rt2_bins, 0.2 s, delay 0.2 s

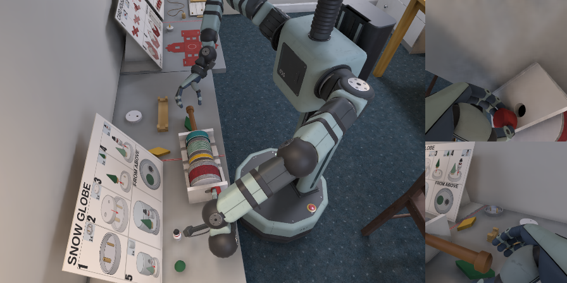R 443 -143 75, 11 72 -69, 99 -16 -1, 58, tips 13 4 104, 18 74 105, 3 75 105, -11 75 102. L 490 254 70, -17 -99 2, 34 -4 94, 22, tips 13 -22 104, 20 -56 105, 5 -57 105, -8 -36 47. Base. Camera 653 647 839, -23 -59 -77, -93 36 0

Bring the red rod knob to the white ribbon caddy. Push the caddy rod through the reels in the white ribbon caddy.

0 130 131 123 126 128 127 147 128 133 128 128 123 128 128 122 128 128 122 128 128 128 128 128 128 128 232 128 128 128 128 128 128 128 128 128 128 128 128 128 128 128
